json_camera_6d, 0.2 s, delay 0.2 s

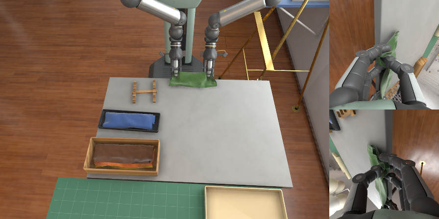R 65 -203 1397, 2 96 27, 6 -27 96, 0, tips 0 -5 144, 23 -1 143, 0 11 149, -23 -2 143. L 249 -197 1384, -3 96 27, -8 26 -96, 0, tips 0 1 144, 23 5 143, 0 -15 149, -23 6 143. Base. Camera 1870, -4 -54 -84
{"right": {"position": [0.065, -0.203, 1.397], "rotation": [-0.998, 0.001, 0.063, 0.061, -0.269, 0.961], "gripper": 0.000, "thumb": [0.000, -0.005, 0.144], "index": [0.023, -0.001, 0.143], "middle": [0.000, 0.011, 0.149], "ring": [-0.023, -0.002, 0.143]}, "left": {"position": [0.249, -0.197, 1.384], "rotation": [0.997, 0.050, -0.065, -0.076, 0.263, -0.962], "gripper": 0.000, "thumb": [0.000, 0.001, 0.144], "index": [0.023, 0.005, 0.143], "middle": [0.000, -0.015, 0.149], "ring": [-0.023, 0.006, 0.143]}, "base": [0.000, 0.000, 0.000]}

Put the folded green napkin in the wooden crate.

{"right": {"position": [0.064, -0.215, 1.375], "rotation": [-0.998, 0.011, 0.066, 0.059, -0.311, 0.949], "gripper": 0.000, "thumb": [0.000, 0.008, 0.137], "index": [0.023, -0.001, 0.143], "middle": [0.000, -0.006, 0.142], "ring": [-0.023, -0.002, 0.143]}, "left": {"position": [0.247, -0.207, 1.360], "rotation": [0.997, 0.052, -0.061, -0.074, 0.303, -0.950], "gripper": 0.000, "thumb": [0.000, -0.013, 0.136], "index": [0.023, 0.006, 0.143], "middle": [0.000, 0.002, 0.143], "ring": [-0.023, 0.007, 0.142]}, "base": [0.000, 0.000, 0.001]}
